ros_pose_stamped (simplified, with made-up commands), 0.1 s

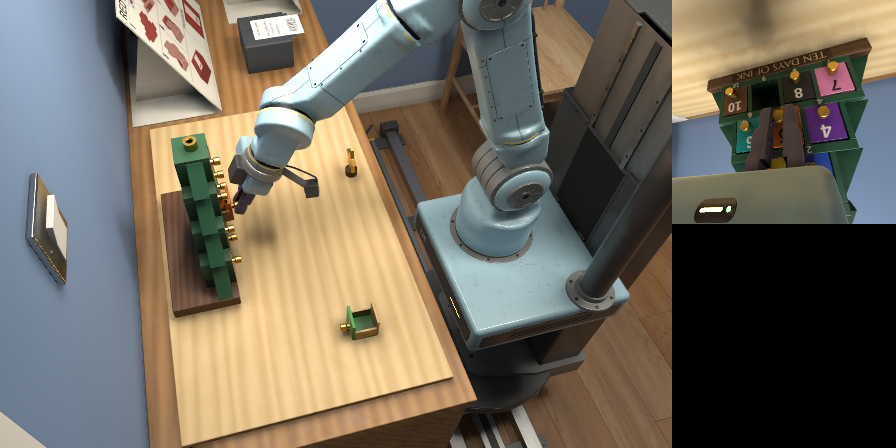R 546 -23 920, 46 0 -89, 4 100 1, 11. Camera 552 618 1678, -16 -59 -79, -97 25 0
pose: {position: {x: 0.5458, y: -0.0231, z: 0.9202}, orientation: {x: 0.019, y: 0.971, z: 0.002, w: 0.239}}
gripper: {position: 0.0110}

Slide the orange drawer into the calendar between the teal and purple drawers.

pose: {position: {x: 0.5514, y: -0.0231, z: 0.9202}, orientation: {x: 0.019, y: 0.971, z: 0.002, w: 0.240}}
gripper: {position: 0.0000}
